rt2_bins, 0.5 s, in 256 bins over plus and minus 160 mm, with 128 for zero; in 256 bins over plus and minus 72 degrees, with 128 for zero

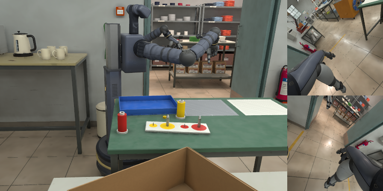R 522 -289 195, 0 0 -100, 52 86 0, 72, tips 15 -12 123, 15 106 124, 6 44 75, -10 40 66, -22 39 60. L 482 200 194, 0 0 -100, -86 52 0, 96, tips 15 12 123, 23 -106 124, 6 -106 125, -10 -40 66, -21 -39 60. Base. Camera -424 -1723 465, 29 90 -31, 95 -30 1

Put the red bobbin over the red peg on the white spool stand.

0 128 128 128 128 128 128 65 128 128 128 128 128 128 128 128 128 128 128 128 128 128 128 128 127 128 128 128 128 0 128 128 128 128 128 128 128 128 128 128 128 128 128 128 128 134 128 126
